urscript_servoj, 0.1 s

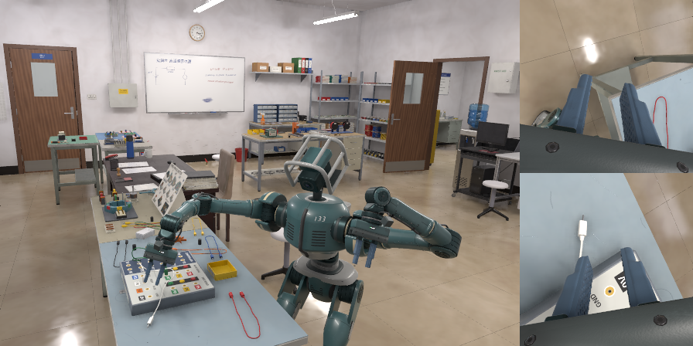R joints 103 45 -99 71 -95 71 -18, 646 -331 148, 43 -4 -90, 63 -70 34, 30. L joints 130 73 -86 116 -78 103 -102, 389 330 315, 44 0 -90, 50 -83 25, 30. Torso joints 292. Base. Camera 1472 674 846, -81 -54 -23, -56 83 2
servoj([1.7963, 0.7853, -1.7277, 1.2419, -1.6603, 1.2442, -0.3079]) # right
rq_move(186) # right
servoj([2.2691, 1.2813, -1.5028, 2.0299, -1.3685, 1.8047, -1.7772]) # left
rq_move(186) # left
set_torso([0.292])
set_base([0.000, 0.000, 0.0000])

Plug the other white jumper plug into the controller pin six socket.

servoj([1.7162, 0.8019, -1.6913, 1.2447, -1.6432, 1.1089, -0.1036]) # right
servoj([2.2694, 1.2800, -1.5027, 2.0295, -1.3682, 1.8056, -1.7765]) # left
set_base([0.000, 0.000, 0.0001])
